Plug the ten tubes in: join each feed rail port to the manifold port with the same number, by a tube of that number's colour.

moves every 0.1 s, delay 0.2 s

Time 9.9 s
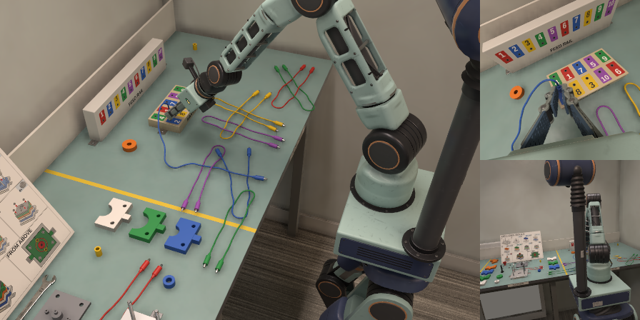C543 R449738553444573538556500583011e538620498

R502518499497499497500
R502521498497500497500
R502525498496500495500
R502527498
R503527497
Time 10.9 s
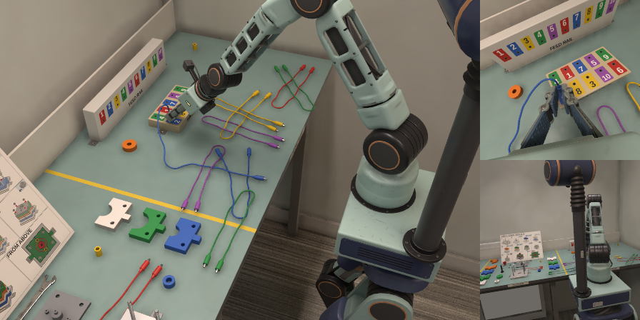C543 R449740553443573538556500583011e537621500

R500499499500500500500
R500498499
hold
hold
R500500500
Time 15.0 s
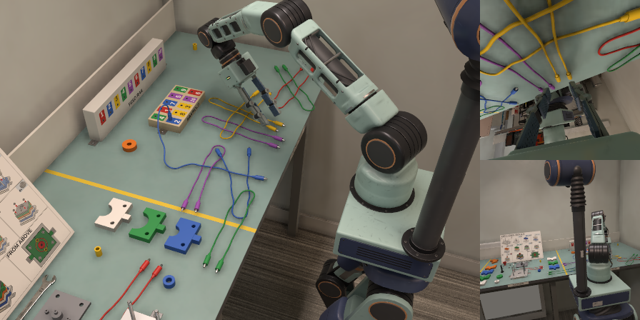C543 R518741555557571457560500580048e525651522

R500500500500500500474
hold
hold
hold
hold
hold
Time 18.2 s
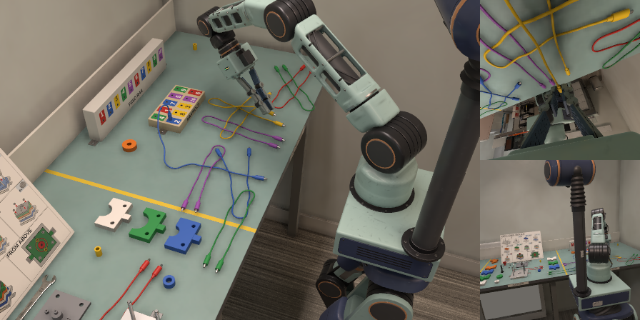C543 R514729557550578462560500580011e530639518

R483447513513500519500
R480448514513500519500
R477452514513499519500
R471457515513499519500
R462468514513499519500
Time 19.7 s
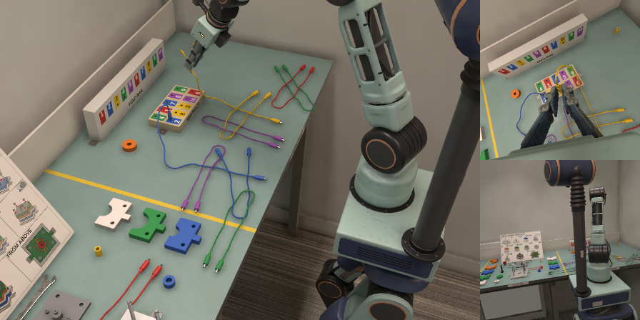C543 R460712570451581531554501584011e550614498

R498544499504500505500
R500532498
R501521498
R501510498
R500504499500500500500
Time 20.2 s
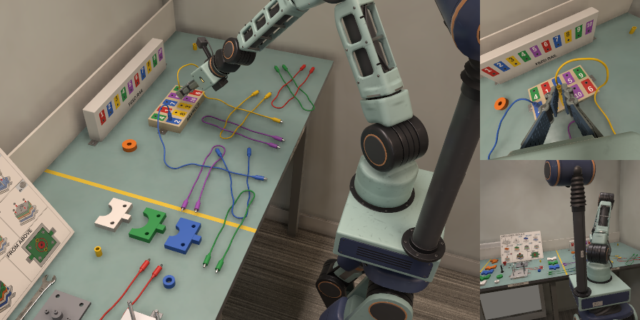C543 R456734571441571538554500584011e551622515

R500501500
hold
hold
hold
hold
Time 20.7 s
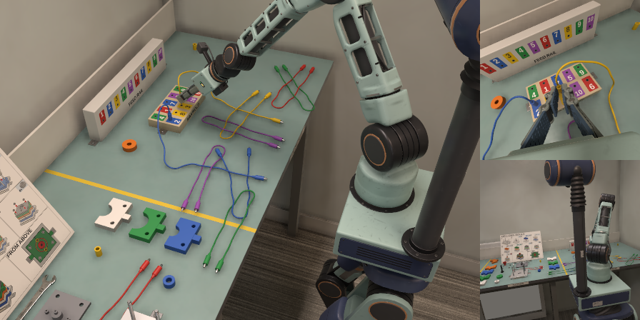C543 R456736570441571538554500584011e551623515

hold
hold
R500502501499500501500
R500503502
R499503502499500501500
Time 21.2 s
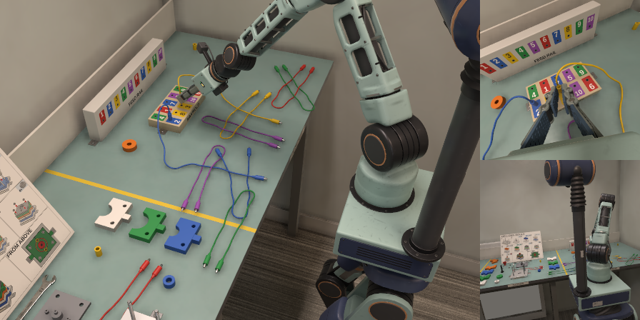C543 R456736570441571538554500584011e552623516

R499503500
R500504500
R501504500
R501505499
R501507499499500499500
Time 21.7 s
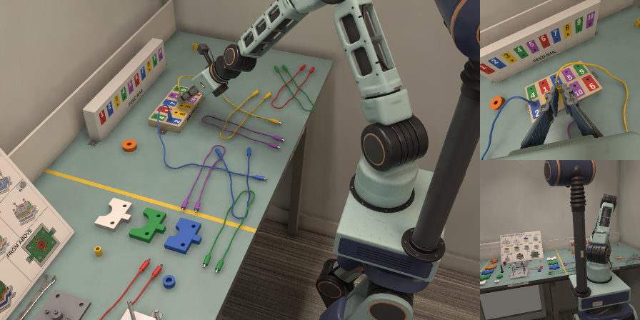C543 R456738571440570537554502584011e552625518

R500508499
R501508499498500498500
R501509499
hold
hold
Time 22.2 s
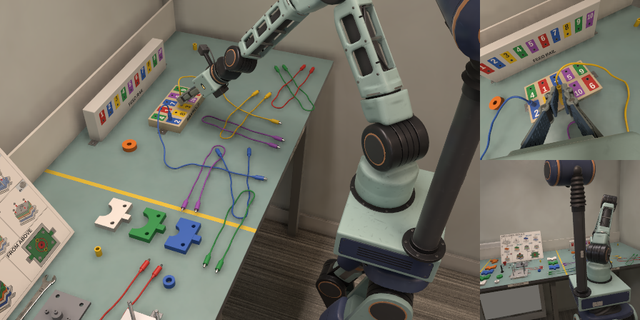C543 R456738571440570538554502584011e552625519

R501510499
R501512499
R501513499498500497500
R501514499
hold
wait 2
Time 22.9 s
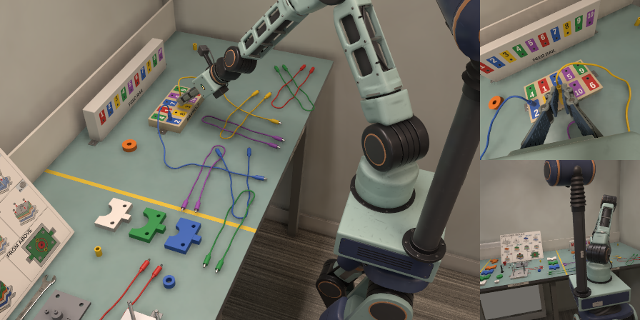C543 R456738571440570538554502584011e551625519

R501514499
R501516499497499497500
R502520499
R502524499496500496500
R502526498
R502526498
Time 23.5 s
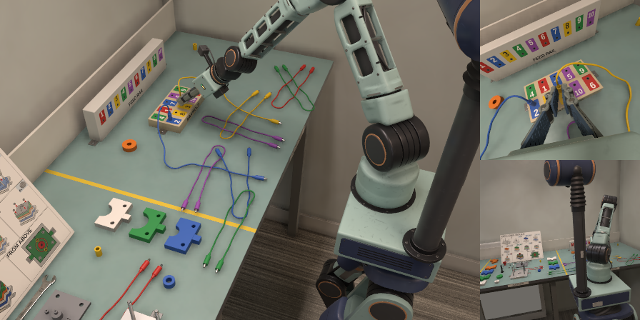C543 R456739571439570537554502584011e552626520

hold
R502523497
R502517498497500496500
R501510498498500498500
R501504499499500499500
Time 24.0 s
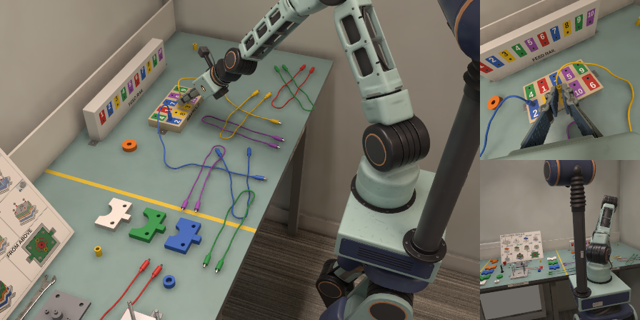C543 R456740571439570537554502584011e552626520

R500500499500500499500
R500499499
hold
hold
R501506499499500499500
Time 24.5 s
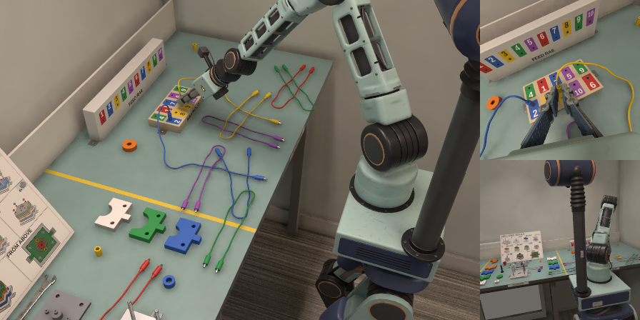C543 R456740571440570538554501584011e552626519

R502512499498499498500
R503517498497499497500
R504521498496500496500
R504522498
hold
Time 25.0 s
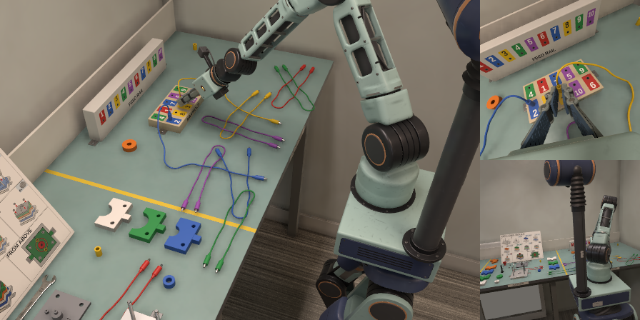C543 R456740571439570537554501584011e551626520

R503522499
R502521499
R502516499497500496500
R502511499498500498500
R502506499499500499500
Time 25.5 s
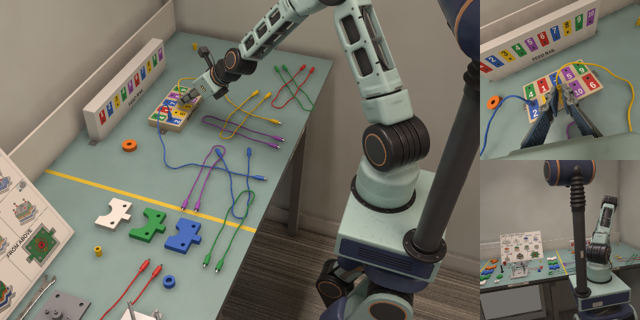C543 R456740571439570537554502584011e551626520

R501502500500500499500
R501501500
hold
hold
R501500500500500500510
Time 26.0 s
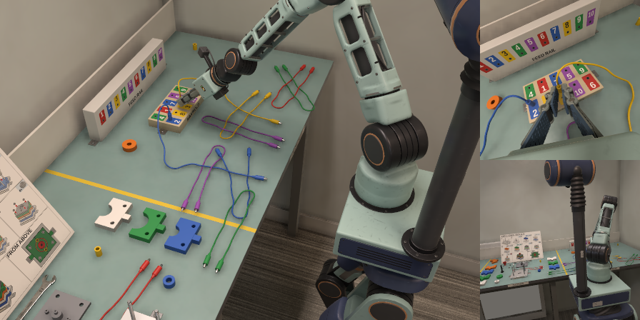C543 R456740571439570538554501584011e552626520

R501500500500500500507
hold
hold
hold
hold
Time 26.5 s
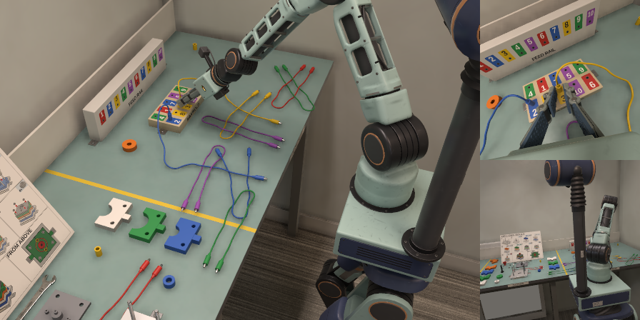C543 R456740571439570537554502584018e552626520

R500500500500500500482
hold
hold
hold
hold
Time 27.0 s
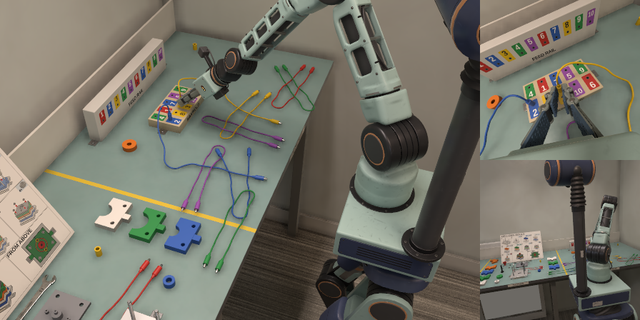C543 R456740571439570537554501584011e552626520

hold
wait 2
R500495501501500501500
R499490501
R499486501502501502500
R499483501
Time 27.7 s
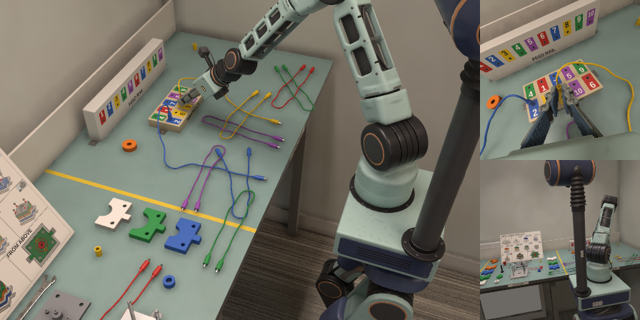C543 R456740571439570537554502584011e552625519

R499481502503500503500
R498481502
R499482502
R500483502
R500486501503500504500
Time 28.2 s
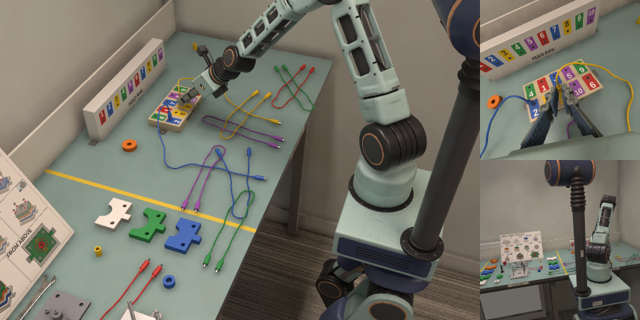C543 R456739571441572537554502584011e551624517

R500489501502500503500
R501491501501501502500
R503498499
R502507497499500499500
hold
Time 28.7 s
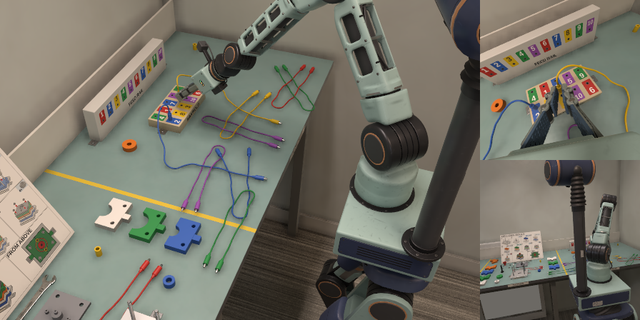C543 R455735572439569538554501584011e552624517

hold
hold
hold
hold
R501501499
hold
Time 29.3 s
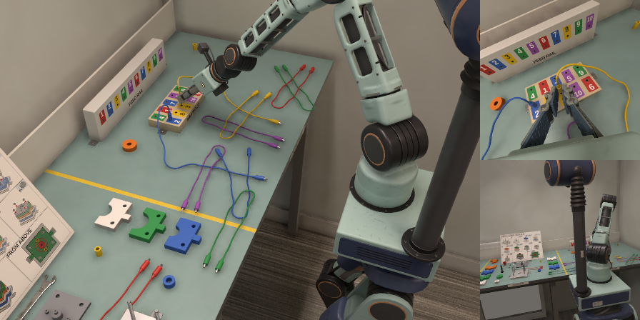C543 R456737571440570538554501584011e552624517

hold
hold
R500501500
R500503500
R500504500
R500504499
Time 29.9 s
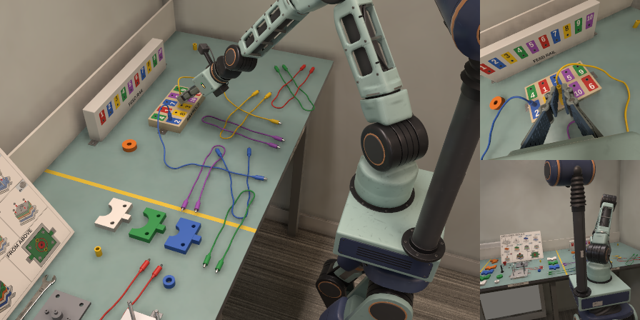C543 R456737571440570538554501584011e552624518

R500505499499500499500
R500507499
R500508499
R501509499498500498500
hold
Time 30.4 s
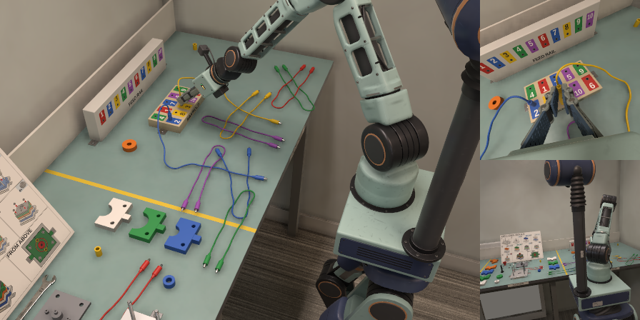C543 R456738571440570538554501584011e552625518

hold
hold
hold
R502513499
R502517498497499497500
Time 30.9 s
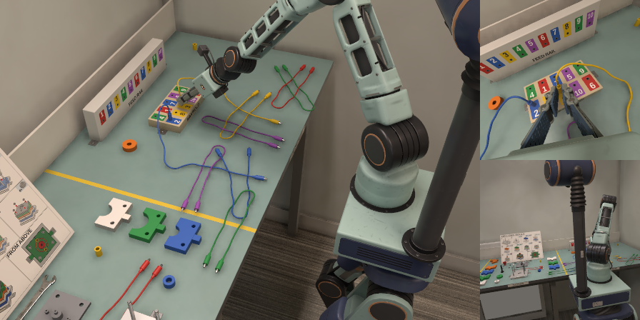C543 R456738571440570538554501584011e551625518

R503521498
R503525498496500496500
R503527498
R503527497
R503526497
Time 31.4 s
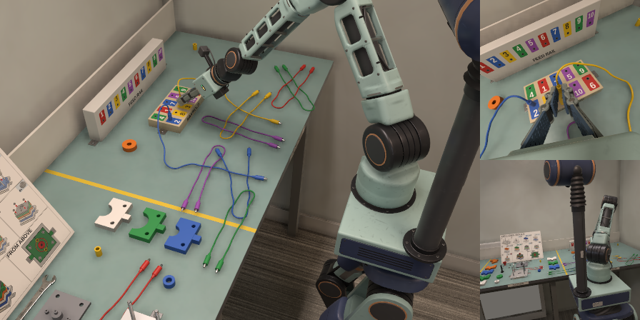C543 R456739571439569538554502584011e552626520

R503524497
R502518498496500496500
R502511498498500497500
R501506499499500498500
R501502499499500499500
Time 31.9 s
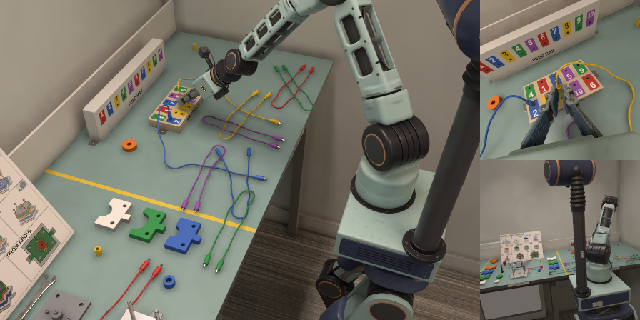C543 R456739571439569538554502584011e552626520

R501501499
hold
R501501499500500499500
hold
hold
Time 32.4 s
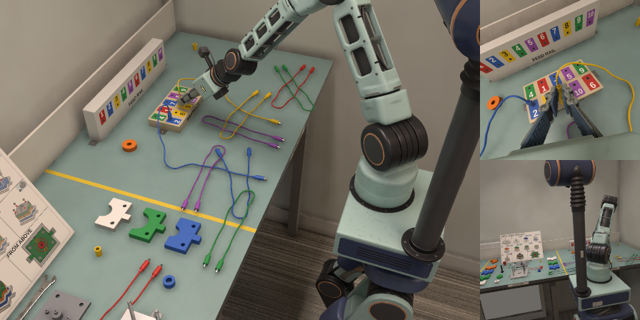C543 R456739571439570538554501584011e552626519

R503508498498500498500
R504516497496500496500
R505521496
R506524496496500496500
R505525496495499495500
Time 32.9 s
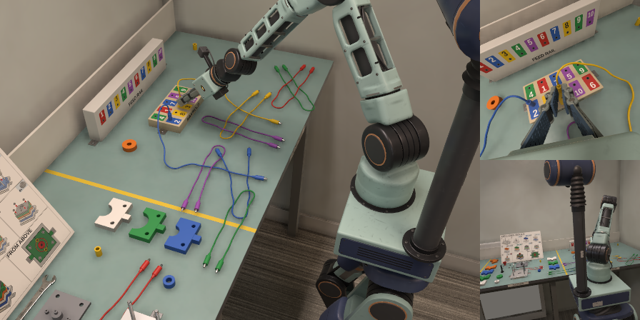C543 R456739571439570538554501584011e551626520

R504525497
R503525498
R502524498
R501524499
R500524499
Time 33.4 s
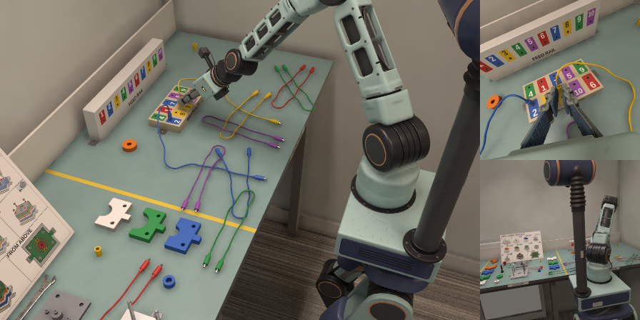C543 R456740571439570537554502584011e552627521

hold
R501523499
R501517499497500496500
R501510499498501498500
R501504499499501499500
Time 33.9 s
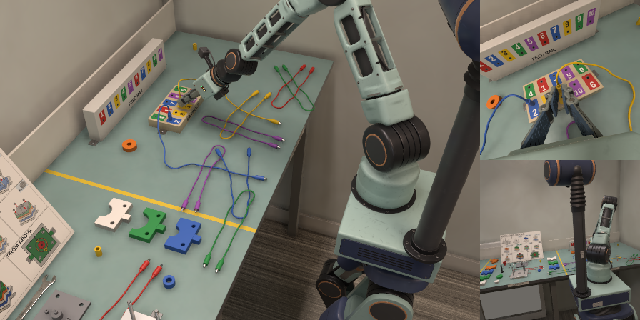C543 R456740571439570537554501584011e551626520

R500500499500500499500
R500499500
R500499500500500500500
hold
hold
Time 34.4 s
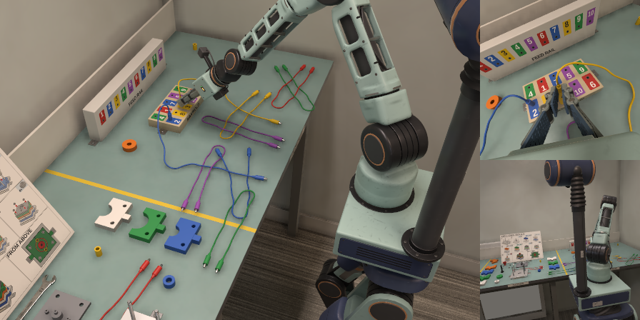C543 R456740571440570538554501584011e551626519

R500499500500500500511
hold
hold
hold
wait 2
R501500499
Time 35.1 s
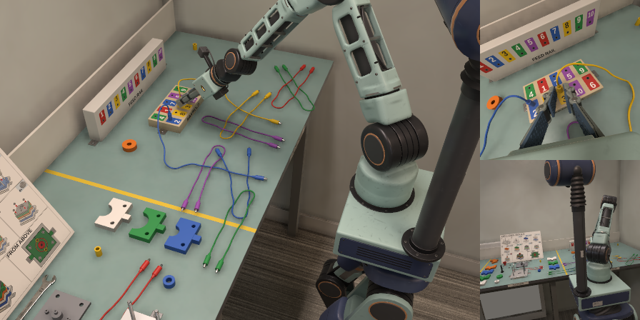C543 R456739571439570538554501584022e551626519

R502494499
R502486499
R504475497501499498500
R506466496502496495500
R506457495506491489500
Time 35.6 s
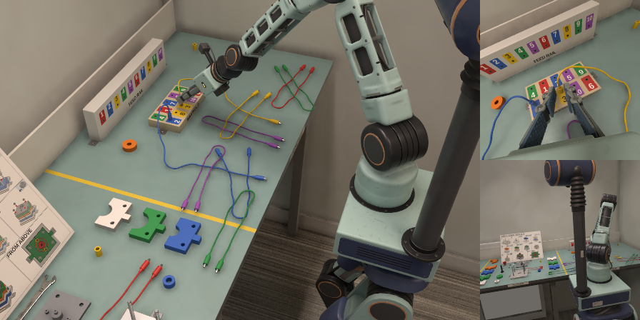C543 R457733570440570538554500584022e553621514

R506452496509487484500
R507449496510485480500
R513453501511484477500
R524469511511483475500
R533488520510483475500
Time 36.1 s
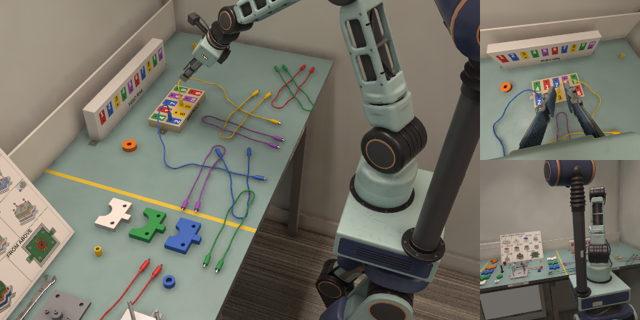C543 R461708568454581537527473592022e551610490

R536502524509483474500
R536510523508483473500
R533516521507483472500
R531519520507484471500
R530522517507485469500
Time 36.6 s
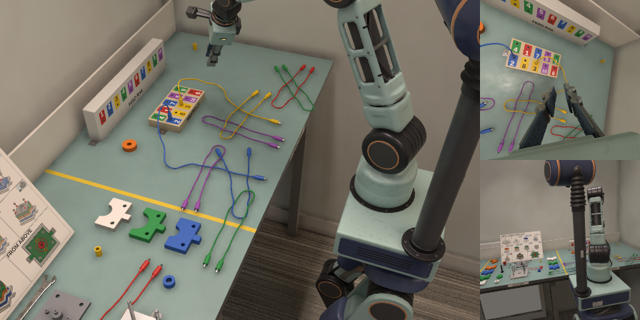C543 R480708580483590541479456587022e548612493

R528524514506486469526
R526527512504486468500
R525528512503487468500
R524530511502488469500
R524533509501489470500
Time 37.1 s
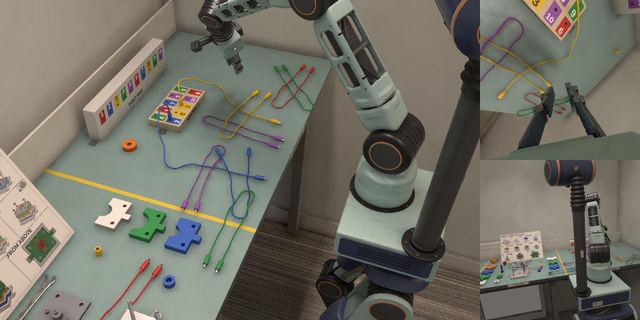C543 R495722588523583551434475571042e533622497

R521534508500493477500
R517533507500496487500
R512526504500498494500
R506518501
R501508500
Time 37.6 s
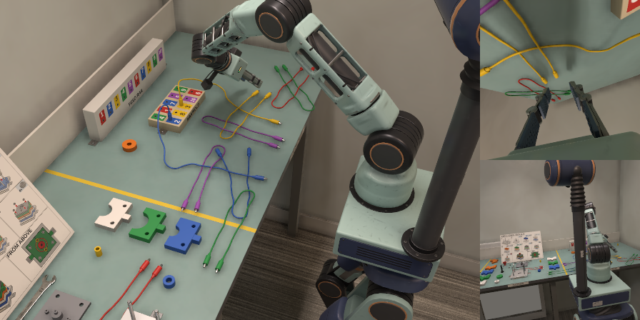C543 R506739592544571555422501562048e520636501

hold
hold
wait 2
R499500500
hold
hold
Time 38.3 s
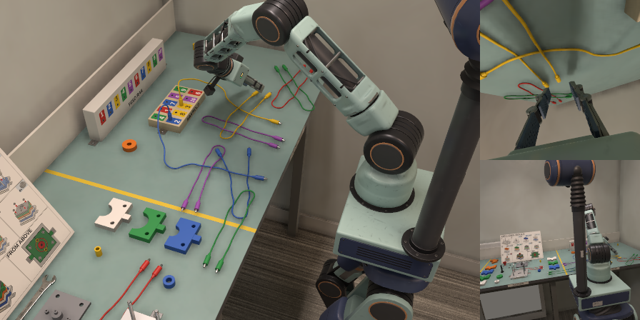C543 R506741593544571555422500562048e520637502

hold
R501504501500499500474
R503509502500498500500
R503513502
R501515501500499500500
R500513500
